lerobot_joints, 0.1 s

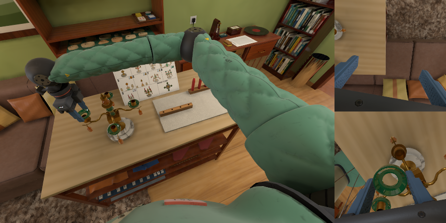R joints 88 -2 -92 100 -92 92 13, 556 255 256, 0 -4 -100, 100 -3 0, 55. L joints 20 110 -7 110 114 -95 16, 538 598 557, 0 0 -100, 0 100 0, 110. Torso joints 744. Base. Head -9 50. Camera 137 -61 703, 63 -8 -78, -16 -99 -3
{"right_j1.pos": 87.9, "right_j2.pos": -1.5, "right_j3.pos": -92.5, "right_j4.pos": 99.8, "right_j5.pos": -92.2, "right_j6.pos": 92.5, "right_j7.pos": 13.4, "right_grip.pos": 50, "left_j1.pos": 20.2, "left_j2.pos": 109.9, "left_j3.pos": -7.4, "left_j4.pos": 109.7, "left_j5.pos": 114.0, "left_j6.pos": -95.4, "left_j7.pos": 16.4, "left_grip.pos": 100, "t1.pos": 744.2, "forward.pos": 0.0, "left.pos": 0.0, "turn_left.pos": 0.0, "pan.pos": -9.3, "tilt.pos": 50.1}

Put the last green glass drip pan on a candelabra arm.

{"right_j1.pos": 87.1, "right_j2.pos": -3.5, "right_j3.pos": -93.1, "right_j4.pos": 95.2, "right_j5.pos": -93.3, "right_j6.pos": 91.3, "right_j7.pos": 10.3, "right_grip.pos": 41, "left_j1.pos": 20.7, "left_j2.pos": 110.0, "left_j3.pos": -7.8, "left_j4.pos": 109.7, "left_j5.pos": 114.1, "left_j6.pos": -95.4, "left_j7.pos": 16.4, "left_grip.pos": 100, "t1.pos": 744.2, "forward.pos": 0.0, "left.pos": 0.0, "turn_left.pos": 0.0, "pan.pos": -9.3, "tilt.pos": 50.1}
